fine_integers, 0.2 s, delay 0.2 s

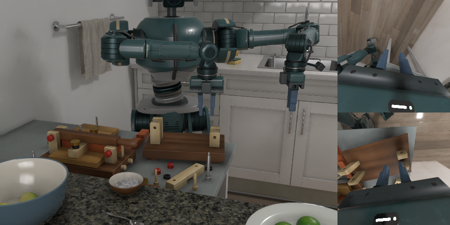R 378 79 145, 0 1 -100, 25 97 1, 27. L 421 360 168, 0 0 -100, 97 -24 0, 29. Base. Camera 1574 -176 543, -95 10 -31, 11 99 -1
37767,7858,14486,3968,31153,100,2684,42062,36004,16799,24728,19361,46,2940,0,0,0

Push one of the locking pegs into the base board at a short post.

37064,-2124,16452,5563,30923,47,2684,42066,35981,16796,24731,19369,53,2940,4,-5,2
